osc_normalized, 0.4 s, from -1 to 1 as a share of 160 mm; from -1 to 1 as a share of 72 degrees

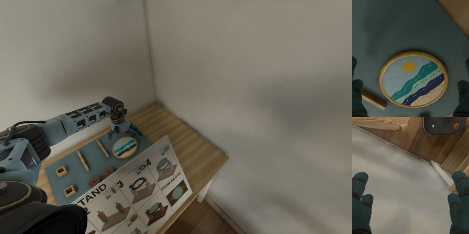R 308 -360 370, 0 0 -100, 0 100 0, 112, tips 19 -66 131, 19 66 131, -19 66 131, -19 -66 131. L 480 441 45, 1 1 -100, 25 -97 -1, 112, tips 19 79 123, 19 -78 124, -19 -78 124, -19 78 124. Base. Head 20 46. Camera 129 28 681, 65 24 -72, 34 -94 0

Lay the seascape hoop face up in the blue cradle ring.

[-0.002, -0.001, 0.000, 0.000, 0.000, 0.000, -1.00, 0.000, 0.000, 0.000, 0.000, 0.000, 0.000, 0.000, 0.000, 0.000, 0.000, 0.000, 0.000, -0.163, -0.067, -0.138, -0.004, -0.002, -0.053, -1.00, 0.000, 0.000, 0.000, 0.000, 0.000, 0.000, 0.000, 0.000, 0.000, 0.000, 0.000, 0.000, 0.000, 0.000, 0.000, 0.000, 0.000]
